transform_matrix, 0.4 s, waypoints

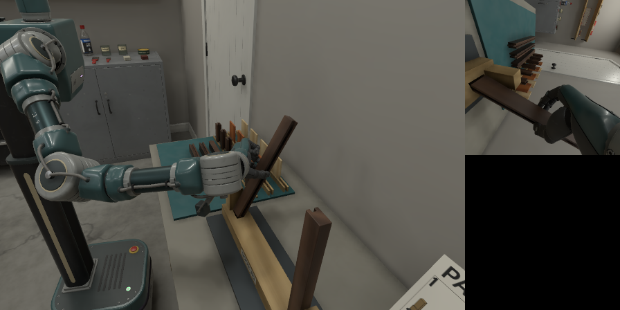R 613 -383 187, 82 26 -51, -25 96 10, 27, tips 15 26 124, 24 68 125, 6 68 125, -10 43 56, -22 42 51. Base. Camera 425 -944 571, 17 85 -51, 98 -19 1
matrix: -0.517 -0.246 0.820 0.613 -0.047 0.964 0.260 -0.383 -0.855 0.096 -0.510 0.187; gripper: 0.027; thumb: 0.015 0.026 0.124; index: 0.024 0.068 0.125; middle: 0.006 0.068 0.125; ring: -0.010 0.043 0.056; little: -0.022 0.042 0.051
base: 0.000 0.000 0.000

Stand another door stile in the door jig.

matrix: -0.332 -0.244 0.911 0.583 -0.029 0.968 0.249 -0.385 -0.943 0.056 -0.329 0.191; gripper: 0.013; thumb: 0.015 0.044 0.119; index: 0.023 0.058 0.123; middle: 0.006 0.058 0.122; ring: -0.010 0.044 0.055; little: -0.021 0.041 0.052
